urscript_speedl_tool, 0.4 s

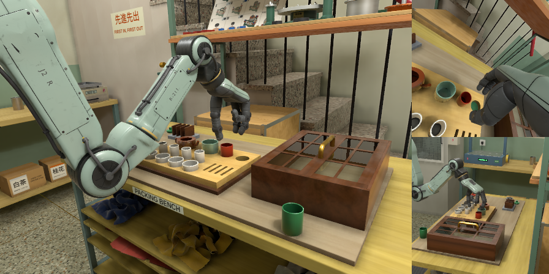R 57 226 791, 1 100 1, 77 -1 64, 57, tips 19 18 149, 31 94 150, 8 94 150, -13 48 79. Base. Camera 351, -2 29 96, 100 5 0

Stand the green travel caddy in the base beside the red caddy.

speedl(in_tool([-0.207, -0.095, -0.004, 0.01, 0.01, 0.42]), a=5)
rq_move(129)
set_thumb([0.000, 0.000, 0.000])
set_index([0.000, 0.000, 0.000])
set_middle([0.000, 0.000, 0.000])
set_ring([0.000, 0.000, 0.000])
set_base([0.000, 0.000, 0.000])
